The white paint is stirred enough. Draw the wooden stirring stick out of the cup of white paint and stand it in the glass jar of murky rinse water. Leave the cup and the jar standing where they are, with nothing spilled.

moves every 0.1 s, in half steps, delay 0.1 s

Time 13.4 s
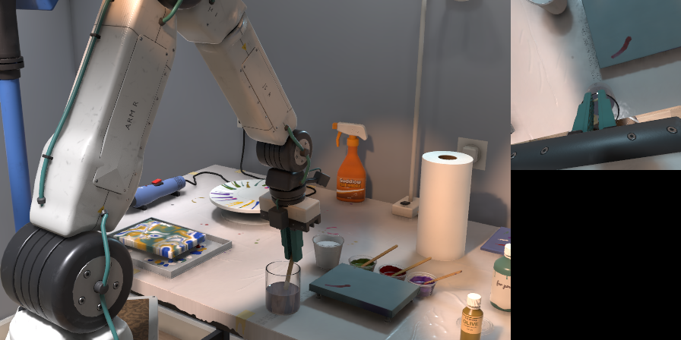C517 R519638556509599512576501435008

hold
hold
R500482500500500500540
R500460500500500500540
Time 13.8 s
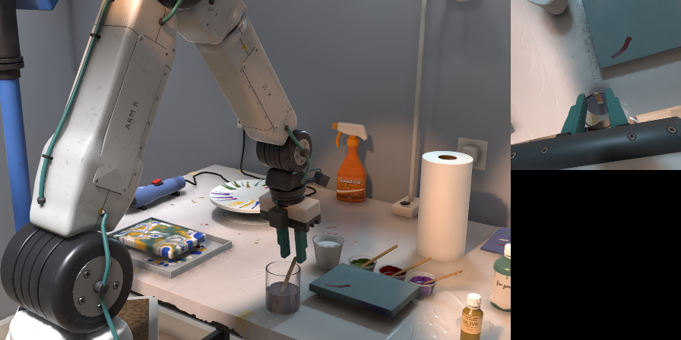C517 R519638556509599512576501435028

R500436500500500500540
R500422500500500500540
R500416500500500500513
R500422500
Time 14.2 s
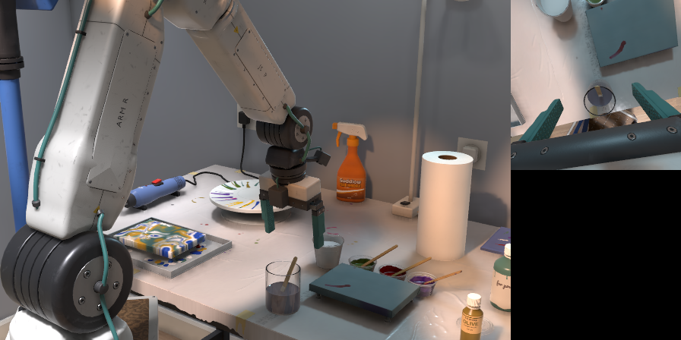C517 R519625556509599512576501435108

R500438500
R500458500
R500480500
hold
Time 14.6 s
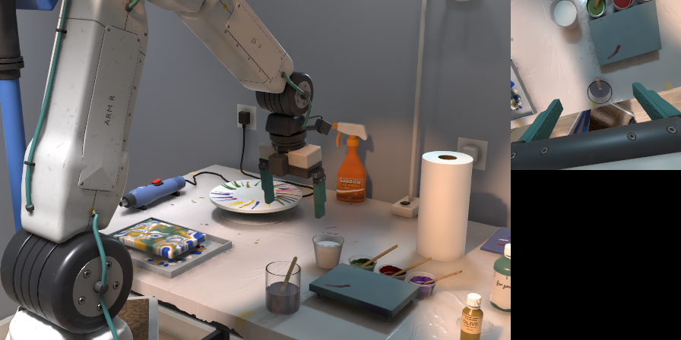C517 R518611556509599512576501435110

hold
hold
hold
hold
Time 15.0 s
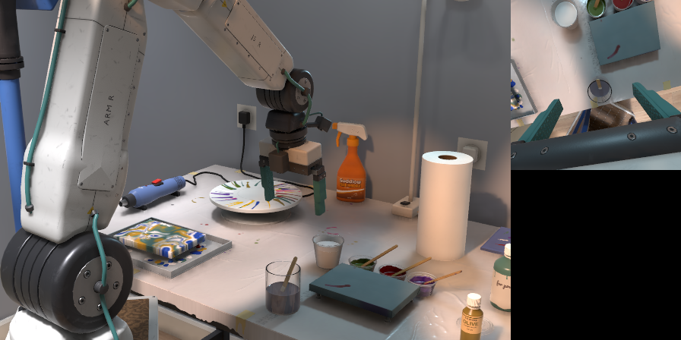C517 R519610556509599512576501435110

hold
hold
hold
hold
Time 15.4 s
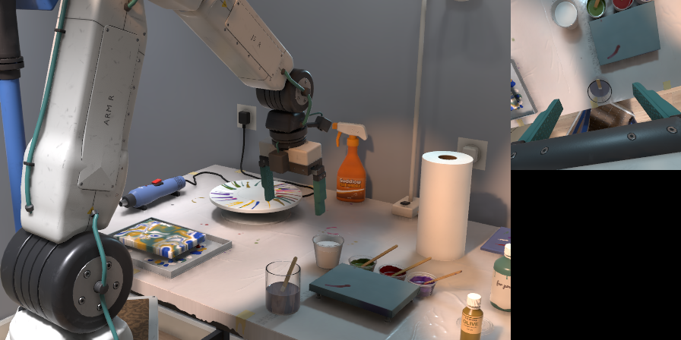C517 R519610556509599512576501435110

hold
hold
hold
hold
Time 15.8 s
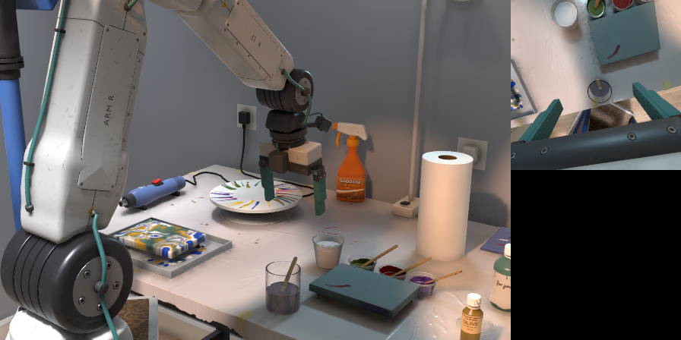C517 R519610556509599512576501435110

hold
hold
hold
hold
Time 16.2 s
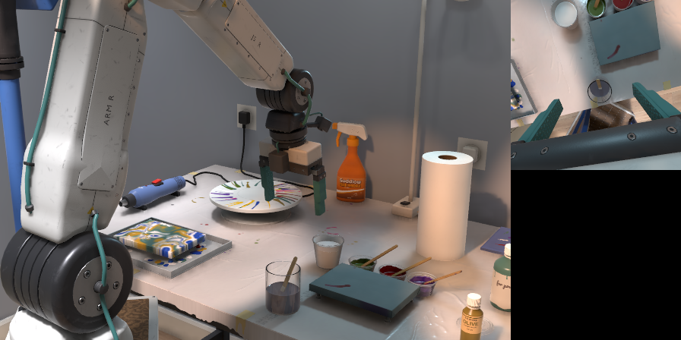C517 R519610556509599512576501435110

done
